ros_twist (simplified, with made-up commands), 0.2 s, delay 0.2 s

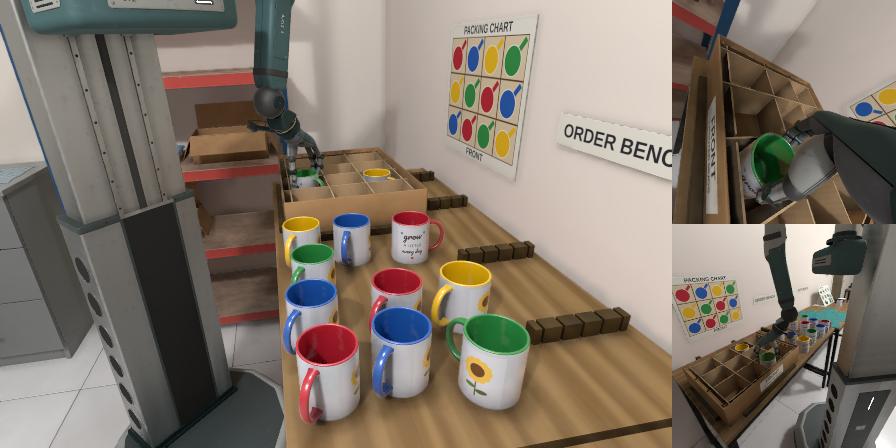R 68 417 117, 4 0 -100, 0 100 0, 72, tips 16 3 125, 21 91 126, 4 89 125. Base. Camera 818 -378 442, -58 71 -41, 79 62 -5

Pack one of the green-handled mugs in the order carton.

twist: {linear: {x: -0.002, y: -0.003, z: -0.017}, angular: {x: 0.00, y: 0.00, z: 0.00}}
gripper: {position: 0.057}
thumb: {thumb_x: 0.000, thumb_y: 0.000, thumb_z: 0.000}
index: {index_x: 0.000, index_y: 0.000, index_z: 0.000}
middle: {middle_x: 0.000, middle_y: 0.000, middle_z: 0.000}
cmd_vel: {linear: {x: 0.000, y: 0.000}, angular: {z: 0.00}}
